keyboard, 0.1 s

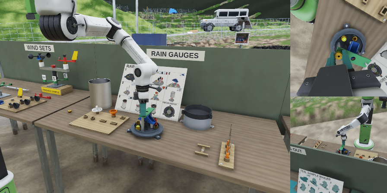R -14 419 950, 0 100 0, -16 0 99, 24. Base. Camera 548, 0 33 95, 100 0 0

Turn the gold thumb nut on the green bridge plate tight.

> e5 x24
